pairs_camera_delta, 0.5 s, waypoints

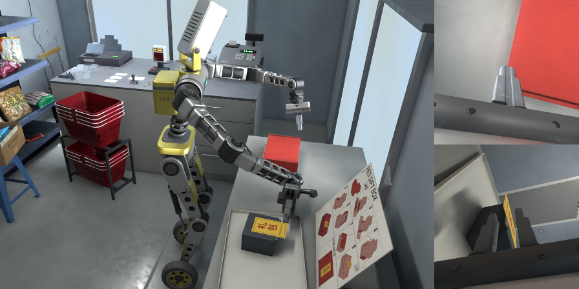R 247 256 1296, -29 51 -81, 0 -85 -53, 26. L 398 -81 1757, 12 99 11, -94 8 32, 0. Base. Camera 1801, 1 -87 -49

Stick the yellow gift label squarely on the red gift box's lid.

R: position x=-10 y=+15 z=-25 | L: position x=+0 y=+0 z=+0 rotation rx=+0.1 ry=+0.0 rz=+0.0 | base forward=+0 left=+0 turn_left=+0.0
